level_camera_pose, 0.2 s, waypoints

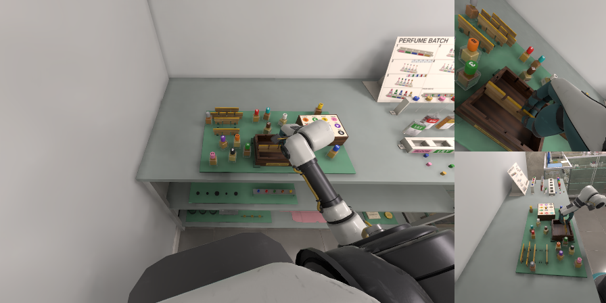R 217 577 455, 0 100 6, -10 -5 99, 0, tips 15 38 124, 23 54 125, 6 52 125, -10 42 58, -22 42 52. Base. Camera 656, 0 80 60, 100 0 0
R554644364500600506490495599000t500500500i500500500m500500500r500500500l500500500 B500500500

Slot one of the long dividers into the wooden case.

R554644364500600505490495599000t500507498i499497499m500497499r500499501
